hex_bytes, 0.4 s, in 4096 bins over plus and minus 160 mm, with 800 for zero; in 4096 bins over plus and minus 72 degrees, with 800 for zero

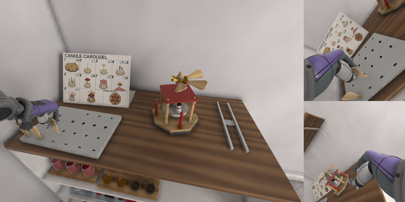R 504 295 184, -87 18 46, 47 -1 88, 15, tips 15 26 125, 15 68 126, 7 43 74, -10 41 66. L -397 391 387, -26 96 14, -31 5 -95, 0, tips 15 -38 124, 23 -54 125, 6 -52 126, -10 -40 59. Base. Head 9 36. Camera 1315, 0 59 81, 100 0 0

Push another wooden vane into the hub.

800800800800800800D7E800800800800800800800800800800800800B274C05259ED7409C3FFF8008008008008008008008008008007F37F3800800800800800
